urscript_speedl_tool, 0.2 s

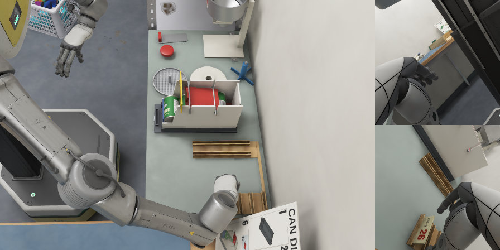R 189 1128 377, 38 93 -3, 1 3 100, 46, tips 12 9 134, 16 93 135, 7 47 80, -11 43 71. L -363 1099 848, -17 89 -41, 33 45 83, 104, tips 9 10 133, 25 -112 135, 7 -113 135, -11 -113 131. Base. Camera 1188, 4 87 49, 100 -5 0

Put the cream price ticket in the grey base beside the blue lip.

speedl(in_tool([0.013, 0.007, 0.029, 0.03, -0.03, 0.04]), a=5) # right
rq_move(143) # right
set_thumb([0.000, 0.000, 0.000]) # right
set_index([0.000, 0.000, 0.000]) # right
set_middle([0.000, 0.000, 0.000]) # right
set_ring([0.000, 0.000, 0.000]) # right
speedl(in_tool([0.000, 0.000, 0.000, 0.00, 0.00, 0.00]), a=5) # left
rq_move(0) # left
set_thumb([0.000, 0.000, 0.000]) # left
set_index([0.000, 0.000, 0.000]) # left
set_middle([0.000, 0.000, 0.000]) # left
set_ring([0.000, 0.000, 0.000]) # left
set_base([0.000, 0.000, 0.00])
